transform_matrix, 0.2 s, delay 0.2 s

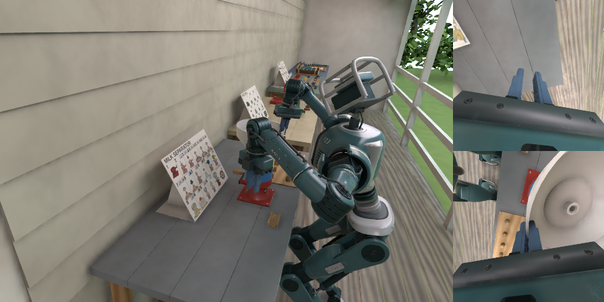R 314 -49 1055, 11 4 -99, 86 49 11, 3. L 332 400 1002, 1 0 -100, -87 50 -1, 19. Base. Camera 154 1232 1497, 29 -87 -40, -94 -33 4
right matrix: -0.494 0.863 0.106 0.314 0.870 0.492 0.043 -0.049 -0.015 0.113 -0.993 1.055; gripper: 0.003
left matrix: -0.497 -0.868 0.008 0.332 -0.868 0.497 0.001 0.400 -0.005 -0.007 -1.000 1.002; gripper: 0.019
base: 0.000 0.000 0.000

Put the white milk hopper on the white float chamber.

right matrix: -0.494 0.862 0.113 0.302 0.870 0.491 0.049 -0.049 -0.013 0.122 -0.992 1.038; gripper: 0.000
left matrix: -0.497 -0.867 0.009 0.332 -0.868 0.497 0.001 0.401 -0.005 -0.007 -1.000 1.002
